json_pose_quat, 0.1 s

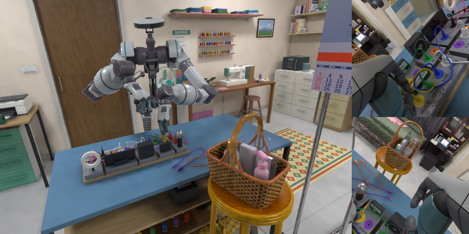R 861 -116 247, -1 0 -100, 90 44 0, 9, tips 24 37 134, 26 79 135, 9 54 93. L 746 -7 81, 3 5 -100, -99 17 -2, 0, tips 24 -48 133, 27 -69 136, 9 -55 85. Base. Camera 1792 -115 576, -92 16 -35, 19 98 -4
{"right": {"position": [0.861, -0.116, 0.247], "rotation": [0.004, -0.529, -0.849, 0.000], "gripper": 0.009, "thumb": [0.024, 0.037, 0.134], "index": [0.026, 0.079, 0.135], "middle": [0.009, 0.054, 0.093]}, "left": {"position": [0.746, -0.007, 0.081], "rotation": [0.027, -0.644, 0.764, 0.007], "gripper": 0.000, "thumb": [0.024, -0.048, 0.133], "index": [0.027, -0.069, 0.136], "middle": [0.009, -0.055, 0.085]}, "base": [0.000, 0.000, 0.000]}

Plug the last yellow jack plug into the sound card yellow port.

{"left": {"position": [0.746, -0.007, 0.074], "thumb": [0.025, -0.052, 0.132], "index": [0.028, -0.066, 0.134], "middle": [0.008, -0.055, 0.085]}}
